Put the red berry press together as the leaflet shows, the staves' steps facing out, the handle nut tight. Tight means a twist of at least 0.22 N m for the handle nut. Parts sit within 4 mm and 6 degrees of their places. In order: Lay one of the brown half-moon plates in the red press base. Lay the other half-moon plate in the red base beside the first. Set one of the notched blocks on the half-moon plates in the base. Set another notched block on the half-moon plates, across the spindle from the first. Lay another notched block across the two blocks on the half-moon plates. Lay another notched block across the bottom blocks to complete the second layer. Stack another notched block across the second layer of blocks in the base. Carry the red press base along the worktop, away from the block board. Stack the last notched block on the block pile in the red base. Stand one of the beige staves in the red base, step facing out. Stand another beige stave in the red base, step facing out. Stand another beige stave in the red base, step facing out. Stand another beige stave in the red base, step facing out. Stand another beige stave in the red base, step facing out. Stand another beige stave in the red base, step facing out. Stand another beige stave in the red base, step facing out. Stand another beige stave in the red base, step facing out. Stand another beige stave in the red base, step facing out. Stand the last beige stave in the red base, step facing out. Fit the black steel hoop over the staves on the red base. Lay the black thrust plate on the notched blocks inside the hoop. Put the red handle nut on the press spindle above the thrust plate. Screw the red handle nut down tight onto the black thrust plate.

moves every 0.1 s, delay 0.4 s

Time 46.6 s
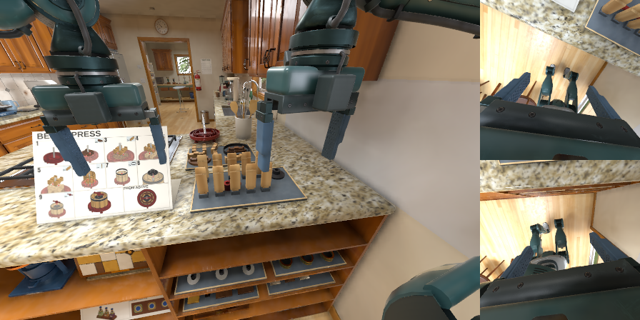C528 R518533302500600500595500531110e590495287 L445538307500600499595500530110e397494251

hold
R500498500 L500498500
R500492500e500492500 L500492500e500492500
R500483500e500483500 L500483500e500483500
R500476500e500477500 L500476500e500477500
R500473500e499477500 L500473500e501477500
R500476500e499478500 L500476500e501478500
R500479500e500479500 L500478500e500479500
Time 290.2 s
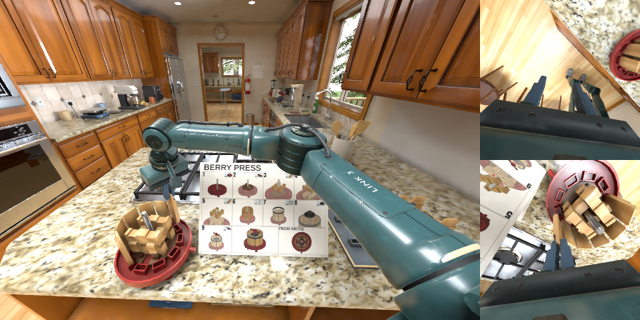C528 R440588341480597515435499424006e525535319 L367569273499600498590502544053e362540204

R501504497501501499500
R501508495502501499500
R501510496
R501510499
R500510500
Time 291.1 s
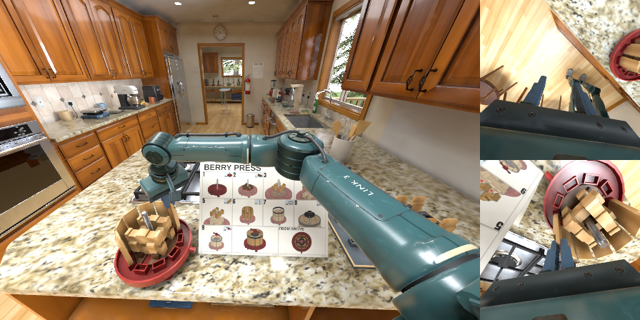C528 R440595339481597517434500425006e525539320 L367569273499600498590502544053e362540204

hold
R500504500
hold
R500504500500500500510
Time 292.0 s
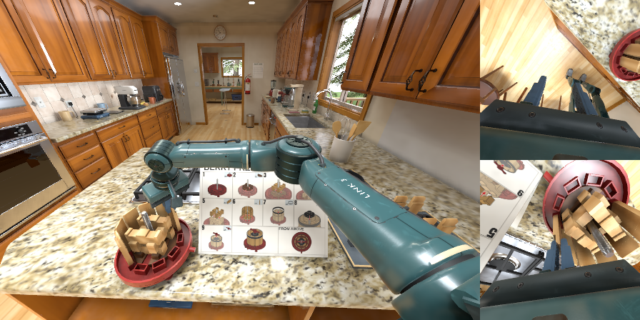C528 R440598339481597518434501425010e525541320 L367569273499600498590502544053e362540204

R500482500
R502479500
R506483500
R518488499500501500500e517490504
R533491498500502500500e532491507
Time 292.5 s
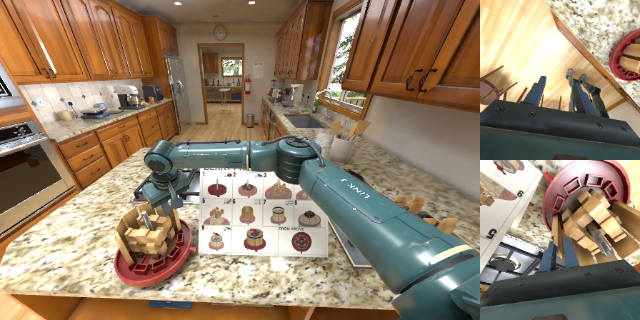C528 R440596339481597517434501425016e525539320 L367569273499600498590502544053e362540204

R549494498499508499500e545492507
R559496498498514499500e552493505
R564496498498518499500
R565497497498521498500
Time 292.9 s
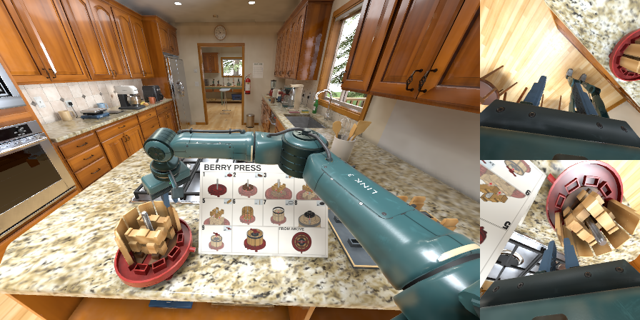C528 R443590339481597518434501425016e529536321 L367569273499600498590502544053e362540204

R566499497497523498500
R565499497497524499503
R565499497497526499500e552498486
R565500497496528499500e550498482
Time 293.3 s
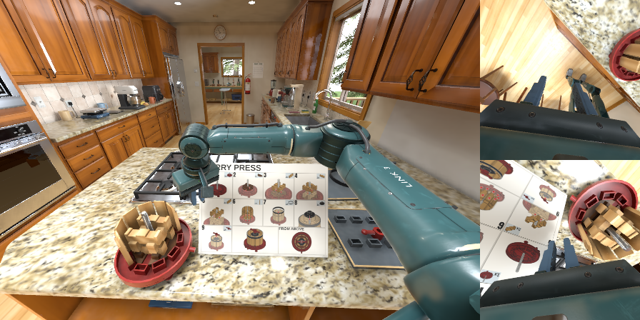C528 R466588338485597520422500438016e550533323 L367569273499600498590502544053e362540204

R566500497496529499500
R566500497496530499503
R565500496496531499500
R565501496496531500500
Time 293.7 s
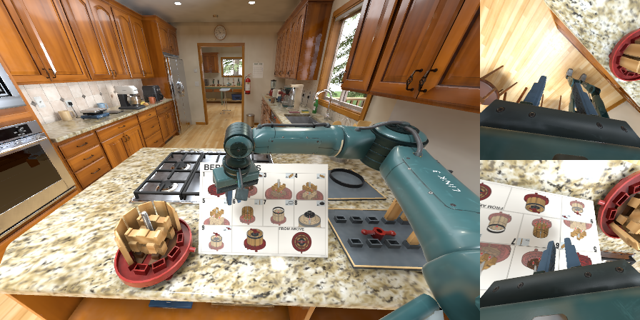C528 R494587337493598520405500469019e573533319 L367569273499600498590502544053e362540204

R565501497496531501500
R564501497496531501504
R563502496497531501500
R563502496497531501500
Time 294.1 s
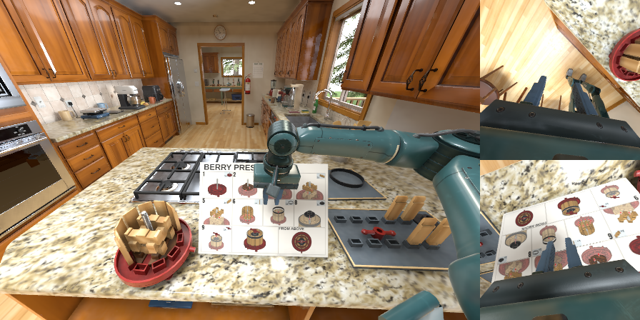C528 R525587335503599515402500517022e599536304 L367569273499600498590502544053e362540204

R564502496497530502500
R563502497497529502503
R563502497498529502500
R563502498499528502500
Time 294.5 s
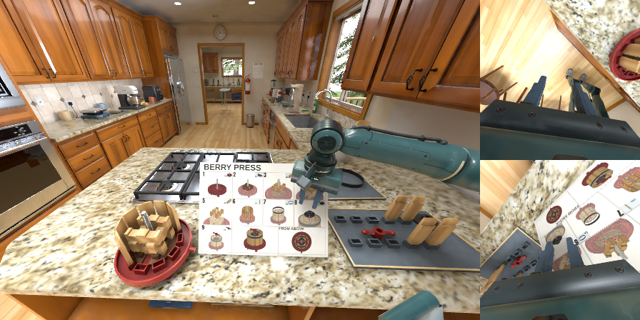C528 R549587334506599509416500554026e611540291 L367569273499600498590502544053e362540204

R563503498499526502500e510511466
R562503498499524502500e506511472
R562504498499523502500e505510476
R562504498499521502500
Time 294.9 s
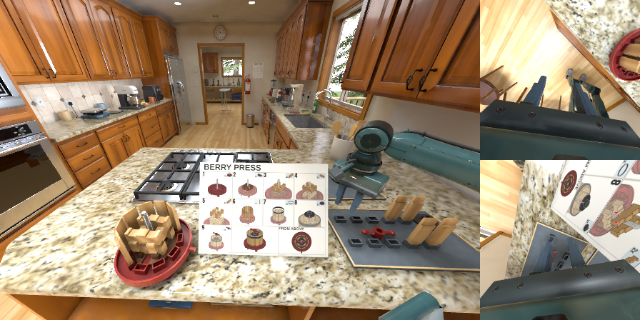C528 R576587333505600503447500585029e621545273 L367569273499600498590502544053e362540204

R563505498500518502500
R561505499500514501500
R558506498500509500500
R551507499
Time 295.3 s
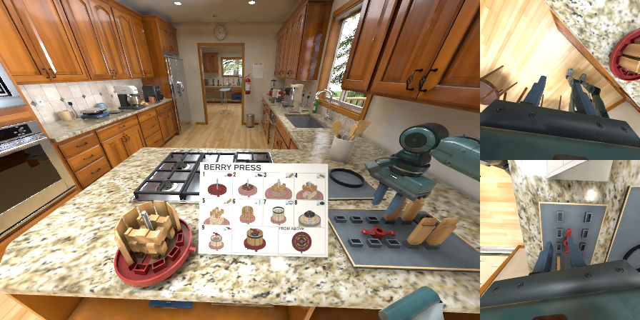C528 R603589331502600501481500598029e624550261 L367569273499600498590502544053e362540204

R536508500
R523507501e499503503
R510504501e500502503
Re500500500
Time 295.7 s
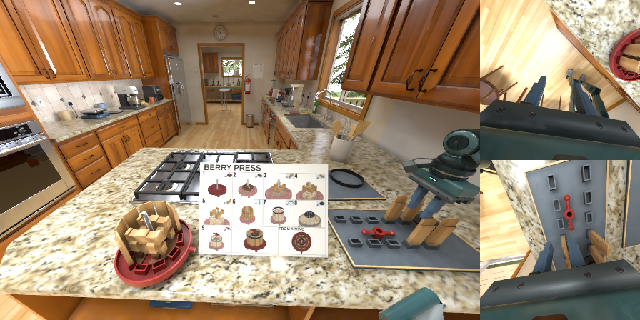C528 R629591330499600500503501600029e625550256 L367569273499600498590502544053e362540204

hold
hold
R501507502
R502514503500501499500
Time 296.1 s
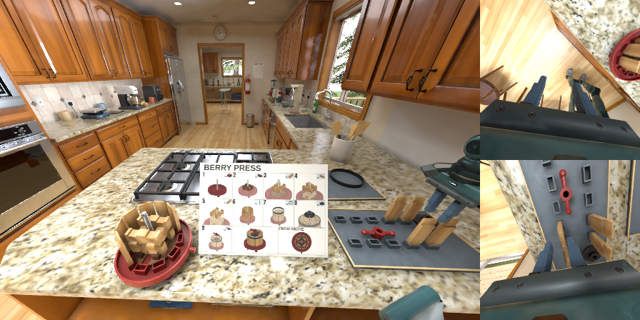C528 R640594330500600500504500600029e625551257 L367569273499600498590502544053e362540204

R501517503
R500516502
R500515501
R500512500500500500471
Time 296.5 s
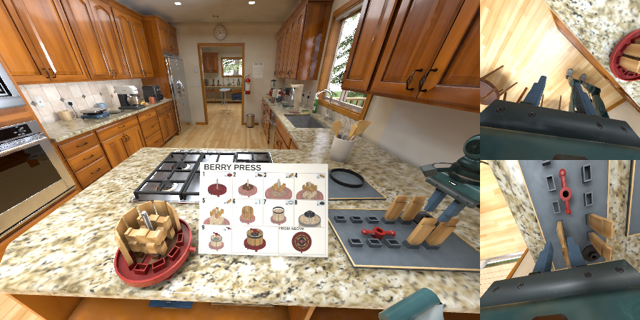C528 R641595330500600500503500600029e625550257 L367569273499600498590502544053e362540204

R500507499
R500502500
hold
hold
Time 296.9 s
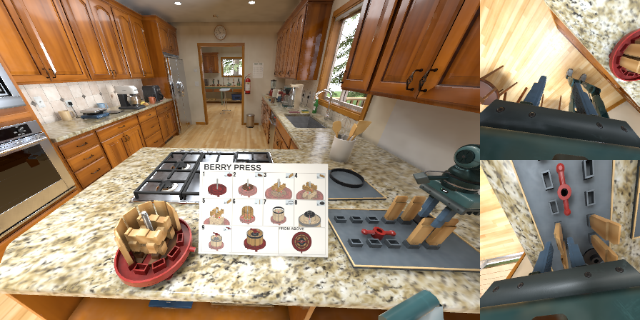C528 R641602331501600500504500600029e625550257 L367569273499600498590502544053e362540204

hold
R500498500
R500490500
R500482500
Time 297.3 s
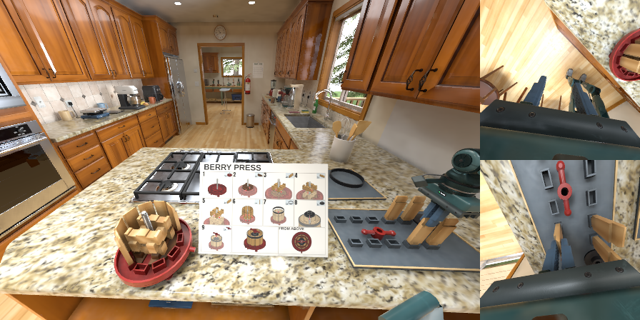C528 R641603331501600500504500600007e625550257 L367569273499600498590502544053e362540204

R499477500
R497477500
R486479499
R472480497e500504498
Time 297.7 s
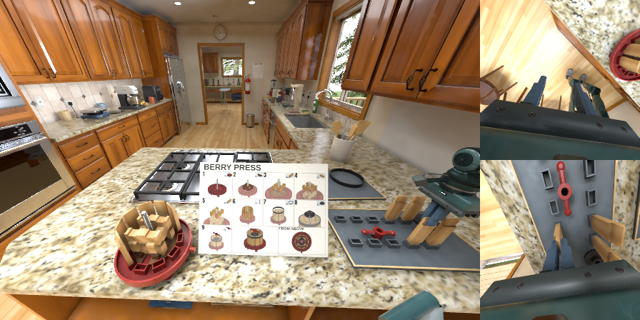C528 R641600331501600500504500600006e625550257 L367569273499600498590502544053e362540204

R457481495e500506498
R446482494499500500500
R438484493
R436487493
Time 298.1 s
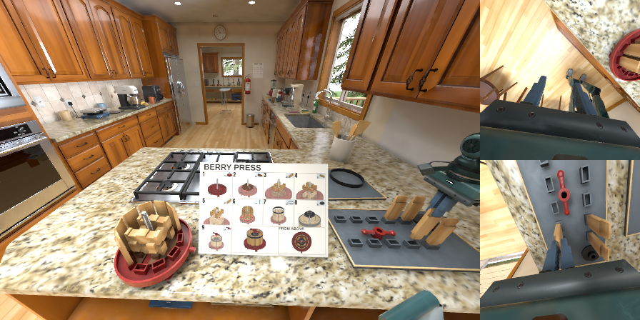C528 R637591330501600500504500600006e625550257 L367569273499600498590502544053e362540204

R436489494
R436490493499501501500
R435491493
R435493493
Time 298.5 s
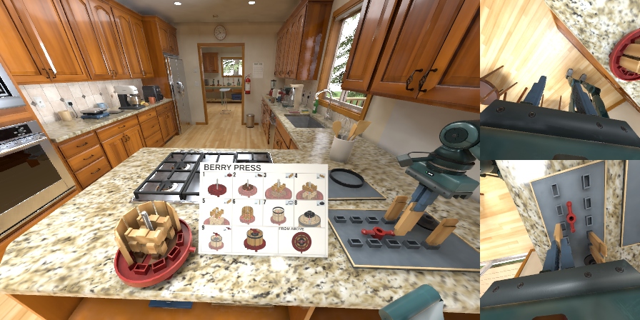C528 R617585328502600500504500600006e625551257 L367569273499600498590502544053e362540204

R436495494500501501500
R435495493
R435497493499501501500
R434498493e477483544
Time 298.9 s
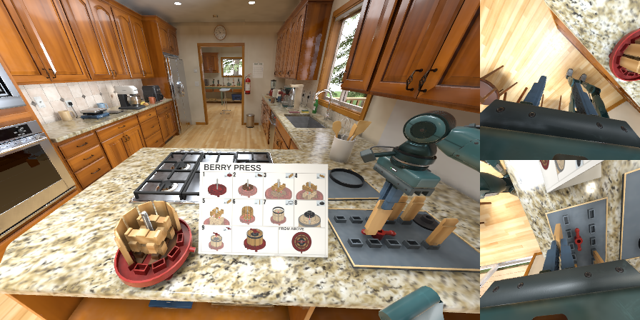C528 R586580326502600500505500600006e623547266 L367569273499600498590502544053e362540204

R434500493499501501500e473480545
R436500493
R435502493500501501500
R434504493
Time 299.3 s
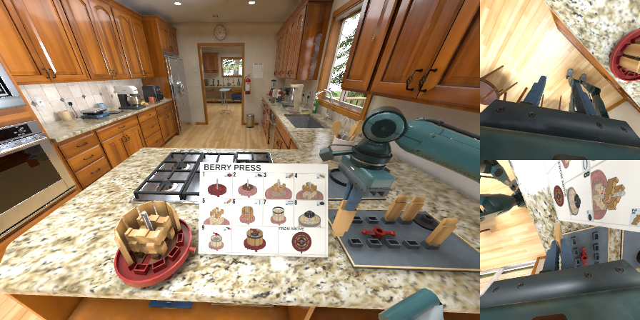C528 R559578323501600500506500600006e616541283 L367569273499600498590502544053e362540204

R435505493500501501500
R435505492
R435506491500501501500e440488533
R434506491e437489528
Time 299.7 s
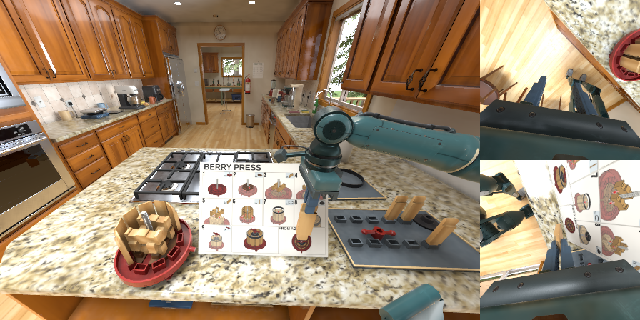C528 R532579320501600500507500600006e600533302 L367569273499600498590502544053e362540204

R436506491500501501500e437491521
R435507489e435494516
R435507487e434495510
R436506486501501501500e435498505
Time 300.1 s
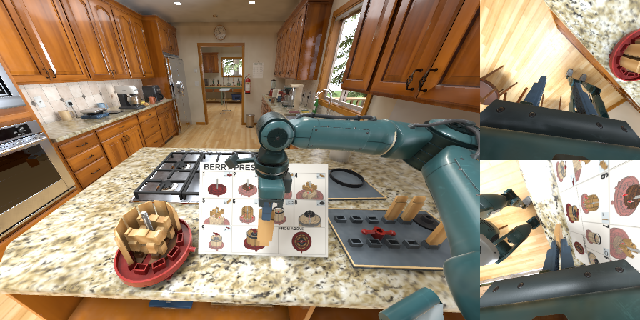C528 R508581316501600500508500600006e583530314 L367569273499600498590502544053e362540204

R436505484e435500499
R436504483e436502494
R436504482e436502488
R436503483e436502482
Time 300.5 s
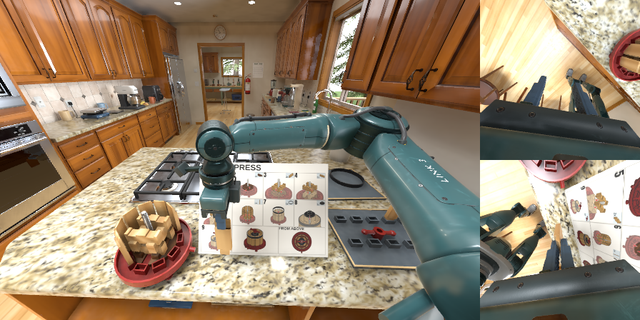C528 R481583312501600499509501600006e556526321 L367569273499600498590502544053e362540204

R438503486
R442504491
R453506500
R466507509
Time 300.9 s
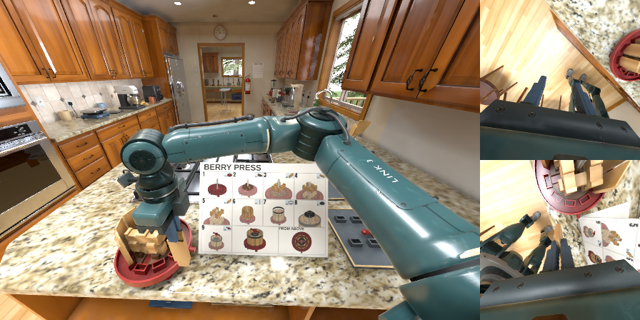C528 R454585304500600500510500600006e528527319 L367569273499600498590502544053e362540204

R481509516
R491509519
R497506513
R499503506
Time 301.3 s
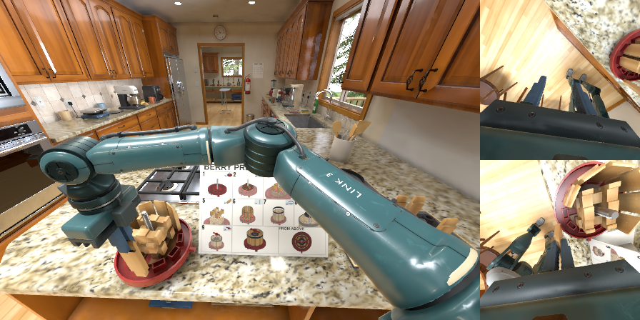C528 R431587300501600499510501600006e506530309 L367569273499600498590502544053e362540204

hold
hold
R500504503500499500500
R499508505499499501500
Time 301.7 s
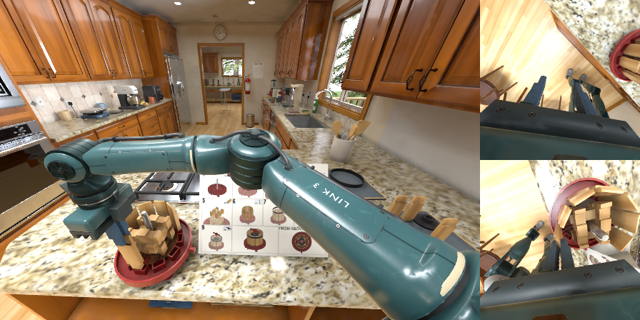C528 R426590307500600499510501599006e501533307 L367569273499600498590502544053e362540204

R499510504
R500510501
R500511500500499500500e500501500
R499511500e500502500
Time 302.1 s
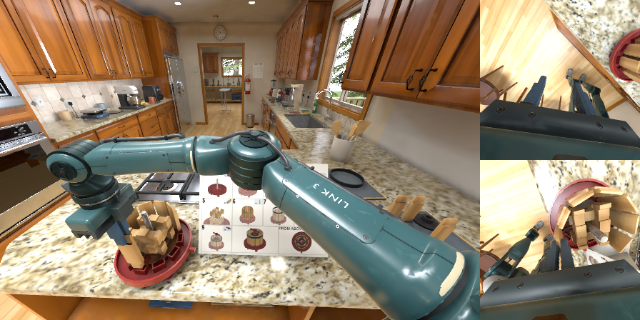C528 R426592308500600499509501600006e502535307 L367569273499600498590502544053e362540204

R499510500
R500509500
R500506500
hold
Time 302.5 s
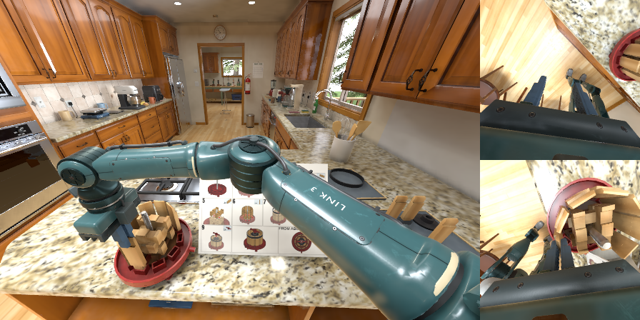C528 R426595308500600498509502600006e501536307 L367569273499600498590502544053e362540204

hold
R499504501500500500510
hold
hold
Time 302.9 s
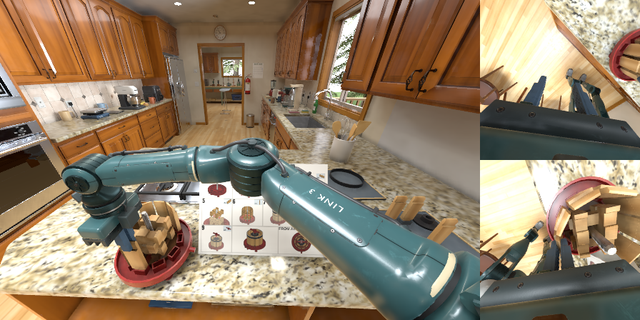C528 R426598308500600498508502600006e501538308 L367569273499600498590502544053e362540204

hold
R501500500
R500491500
R500481500
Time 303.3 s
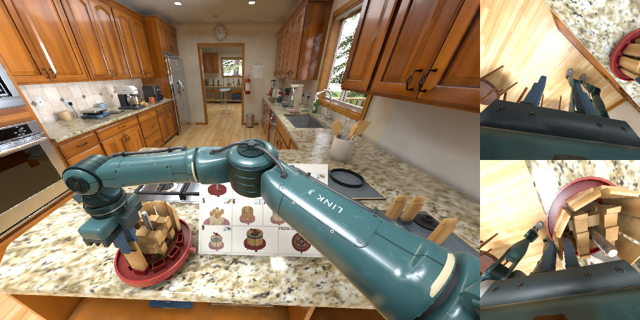C528 R426599308500600498508502600016e501538307 L367569273499600498590502544053e362540204

R502479500
R508483501
R521488504
R535491507e535490520
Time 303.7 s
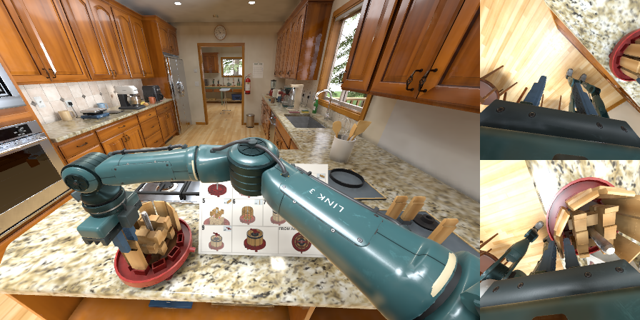C528 R426597308499600498508502600016e501537307 L367569273499600498590502544053e362540204

R550492511500500499500e549489524
R560493513499500498500e555490523
R565495514499500497500e560494520
R566496514e562496515
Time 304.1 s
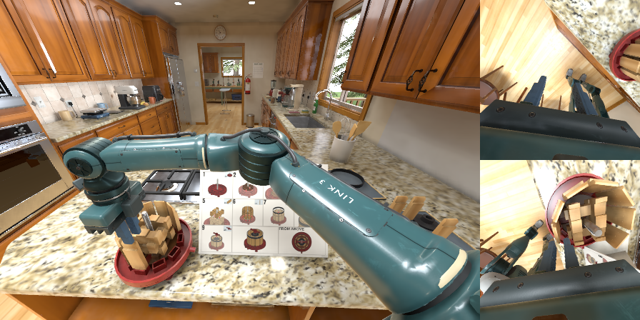C528 R432590309499600499508502600016e506533310 L367569273499600498590502544053e362540204

R566496514499500497500e560495509
R566496514499499497500
R566497514499499496500
R566498514499500496503
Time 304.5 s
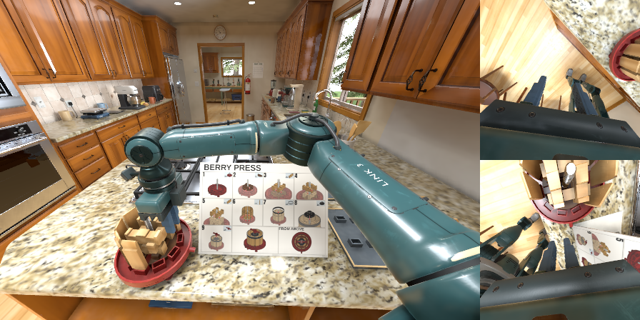C528 R456587315501600499508501600016e528529319 L367569273499600498590502544053e362540204

R565498514500500496500e558500490
R566498514500499497505
R566499514499499497500
R566499515499499496500
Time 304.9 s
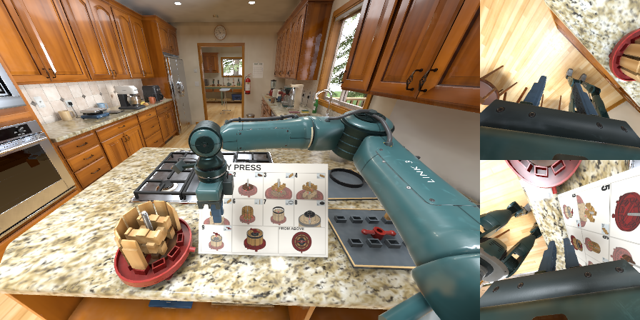C528 R484585321505600498507501600016e554528321 L367569273499600498590502544053e362540204

R565499515500499496500
R564499514500499496504e545506472
R565500514500499496500e541507470
R566500515500499496500e537509469
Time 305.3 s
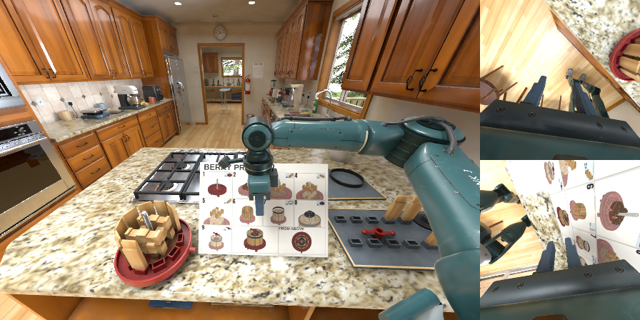C528 R516585328509600498506501600021e584531313 L367569273499600498590502544053e362540204

R566501515500499496500
R566501515500500497504
R565501515500500497500
R565501516500499496500
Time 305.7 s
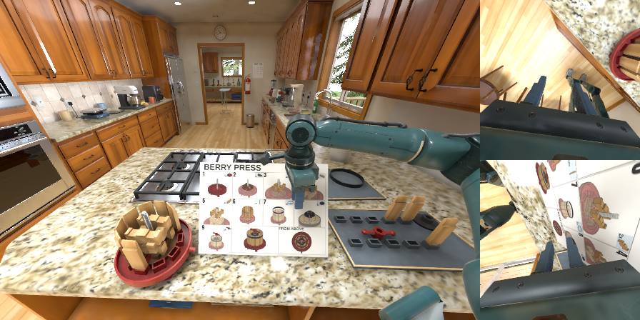C528 R540584333514599499505501600025e599534304 L367569273499600498590502544053e362540204

R564502516500499496500
R565502515500499497500
R566503515501500497500
R565503515501500497500
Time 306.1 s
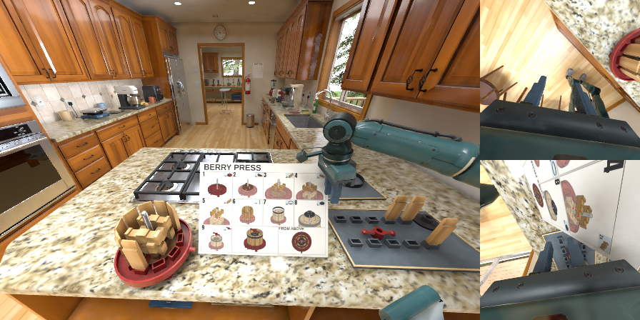C528 R568585339518598499505501600029e612539290 L367569273499600498590502544053e362540204

R565504516501499497500
R565505516500499497500
R566507516
R565508516501500498500
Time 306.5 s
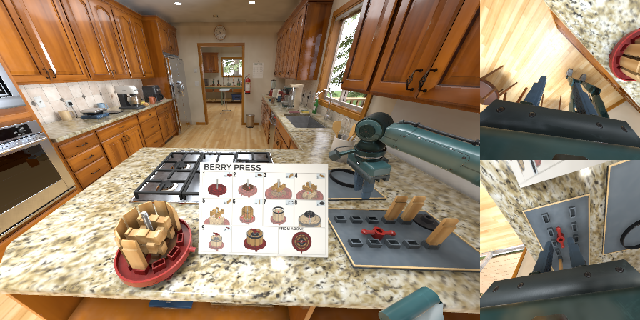C528 R599586346522597499504500600029e618544279 L367569273499600498590502544053e362540204

R558510515
R549511513
R535512509
R520512506
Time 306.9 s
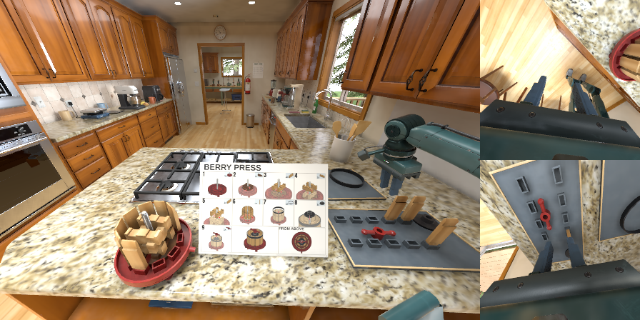C528 R623588351524597498503501600029e619544278 L367569273499600498590502544053e362540204

R508507503
R502502502
R500500501
hold
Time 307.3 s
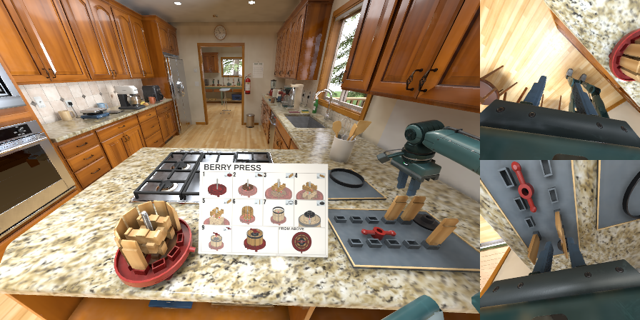C528 R642593355525597499503501600029e617544282 L367569273499600498590502544053e362540204

R500502500
R499507500500501499500
R499513500
R499516500500501499500
R499516500
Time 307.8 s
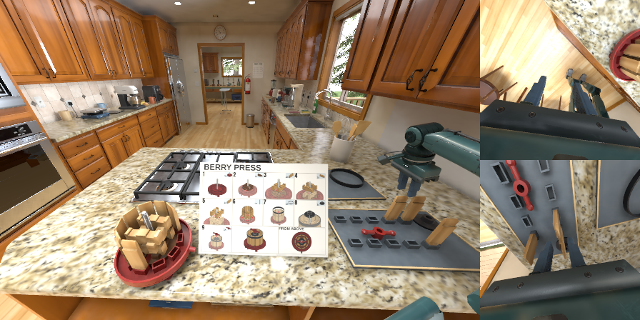C528 R642594356526597499503500600029e617544282 L367569273499600498590502544053e362540204

R499514500
R500511500500500500471
R500506500
R500502500
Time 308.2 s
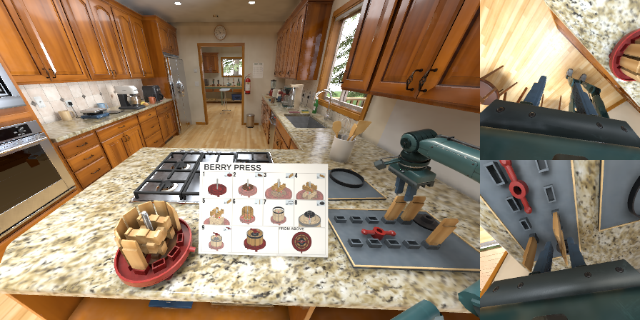C528 R642599356527596499504500600029e617545282 L367569273499600498590502544053e362540204

hold
hold
hold
R500498500
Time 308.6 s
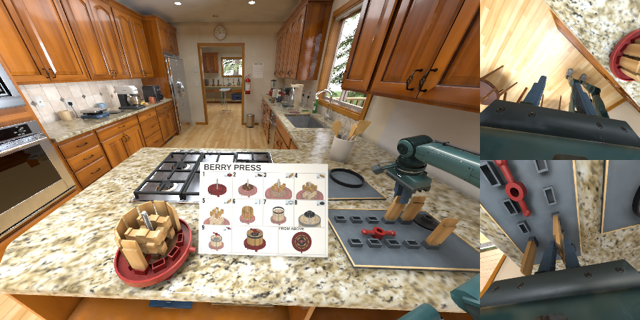C528 R642603356527596499504500600008e617546282 L367569273499600498590502544053e362540204

R500491500
R500482500
R499477500
R496476499
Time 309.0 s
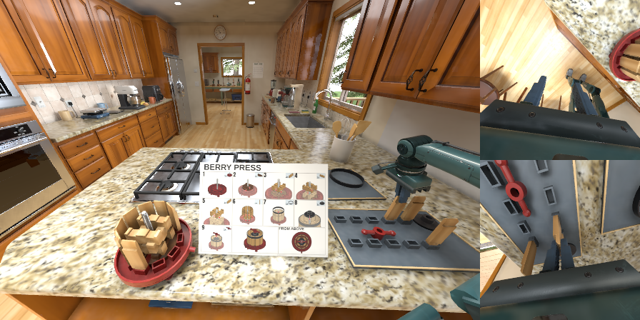C528 R642603356527596498504500600006e617546282 L367569273499600498590502544053e362540204

R486476496
R474476492499499500500
R460476488499495500500
R449475485500490500500
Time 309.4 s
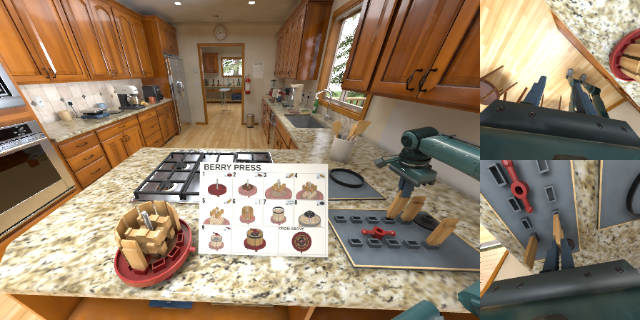C528 R641595356527596499505500600006e617545281 L367569273499600498590502544053e362540204

R444476485500486500500
R441478484499483501500
R440481485499480501500
R439482485499477501500
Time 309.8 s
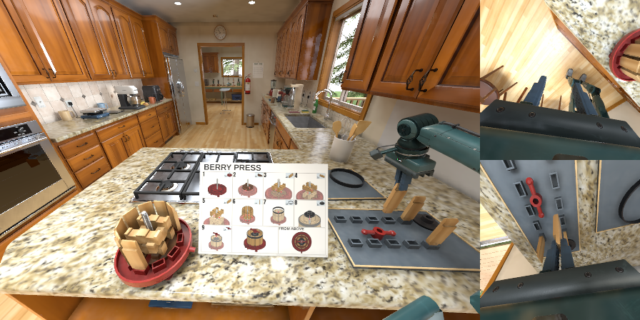C528 R629585352528596500499500600006e619544278 L367569273499600498590502544053e362540204

R438484485499475501500
R437485485499474501500
R437487486499473501500
R436488486499472501500e489489519
